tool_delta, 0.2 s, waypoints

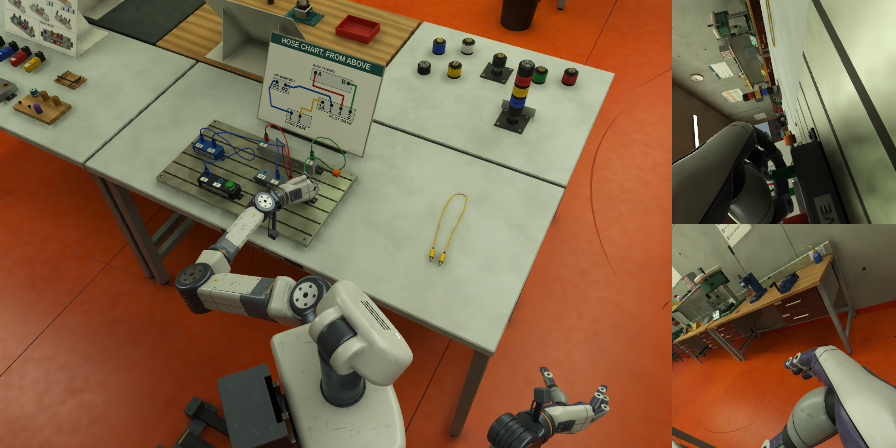R 446 1164 491, 32 38 87, 93 6 -36, 96, tips 15 -12 123, 21 106 124, 4 106 125, -13 107 122, -28 104 102. L -146 1332 1218, 4 43 90, -100 9 0, 0, tips 14 -37 104, 19 -58 107, 6 -45 63, -10 -43 56, -22 -42 51. Base. Camera 1400, -3 78 62, 100 4 0

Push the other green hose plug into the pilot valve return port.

R500500500 L500500500500500500500t506476484i505525482m500500500r500500500l500500500 B500500500
